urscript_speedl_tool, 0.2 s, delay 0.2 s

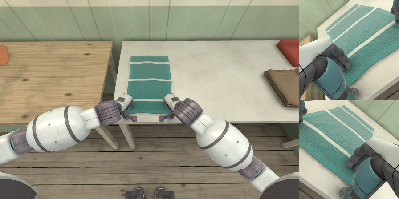R 105 685 355, -1 100 3, -14 -3 99, 55, tips 21 20 153, 30 95 155, 6 96 154. L -120 684 354, 0 100 4, -13 4 -99, 55, tips 22 -20 153, 30 -95 155, 6 -96 154. Base. Head 0 58. Camera 706, 0 85 53, 100 0 0

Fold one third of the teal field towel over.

speedl(in_tool([0.000, 0.010, 0.000, 0.00, 0.00, 0.00]), a=5) # right
rq_move(244) # right
set_thumb([0.005, 0.039, -0.009]) # right
set_index([0.000, -0.039, -0.005]) # right
set_middle([0.000, -0.027, 0.000]) # right
speedl(in_tool([-0.001, -0.011, 0.001, 0.00, 0.00, 0.00]), a=5) # left
rq_move(245) # left
set_thumb([0.000, -0.043, -0.014]) # left
set_index([0.000, 0.034, -0.011]) # left
set_middle([0.000, 0.029, -0.005]) # left
set_base([0.000, 0.000, 0.00])
set_head([0.00, 0.00])
